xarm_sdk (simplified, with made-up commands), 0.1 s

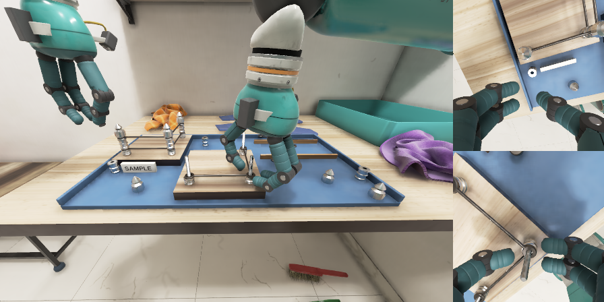R 406 -45 43, 8 8 -99, -70 -71 -11, 27, tips 0 -23 130, 12 21 130, -12 21 130. L 461 234 134, 4 8 -100, -34 -94 -9, 19, tips 0 18 145, 12 -19 146, -12 -18 146. Base. Head -1 28. Camera 193 -1 202, 89 -1 -46, -1 -100 0
right.set_servo_cartesian([405.8, -44.6, 43.1, -173.7, 0.0, -44.5])
right.set_gripper_position(184)
right.move_thumb(0.0, -23.3, 130.2)
right.move_index(11.5, 21.0, 130.1)
right.move_middle(-11.5, 21.0, 130.3)
left.set_servo_cartesian([461.0, 233.8, 133.6, -174.9, -0.4, -20.2])
left.set_gripper_position(128)
left.move_thumb(0.0, 17.8, 144.7)
left.move_index(11.5, -18.6, 145.8)
left.move_middle(-11.5, -18.0, 146.0)
base.move(0.0, 0.0, 0.0)
head.move(-0.7, 27.5)

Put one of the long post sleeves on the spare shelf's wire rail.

right.set_servo_cartesian([405.9, -44.7, 48.0, -173.7, 0.0, -44.5])
right.set_gripper_position(195)
right.move_thumb(0.0, -23.6, 130.4)
right.move_index(11.5, 22.3, 130.1)
right.move_middle(-11.5, 22.3, 130.3)
left.set_servo_cartesian([458.5, 233.1, 114.7, -174.6, 4.3, -22.4])
left.set_gripper_position(139)
left.move_thumb(0.0, 19.6, 145.6)
left.move_index(11.5, -18.6, 146.8)
left.move_middle(-11.5, -18.8, 146.9)
base.move(-0.1, 0.0, 0.0)
head.move(-0.7, 27.4)
